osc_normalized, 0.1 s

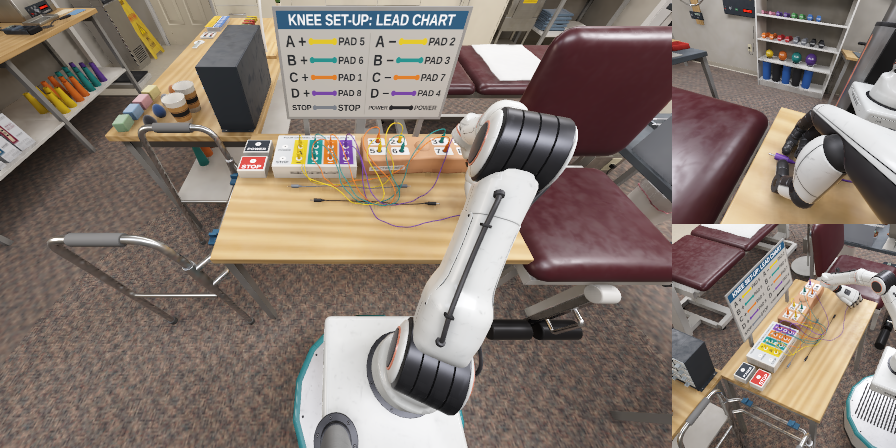R 493 -365 -2, 0 -46 -89, -100 1 0, 2, tips 25 50 154, 25 84 156, 9 62 105, -14 57 94, -30 55 84. Base. Head 0 54. Camera 14 156 625, 58 0 -81, 0 -100 0

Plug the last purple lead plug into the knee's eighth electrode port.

[0.000, 0.000, 0.000, 0.000, 0.000, 0.000, 1.00, 0.003, 0.009, 0.000, 0.003, -0.012, 0.000, 0.000, 0.000, 0.000, 0.000, 0.000, 0.000, 0.000, 0.000, 0.000, 0.000, 0.000, 0.000, 0.000, 0.000]
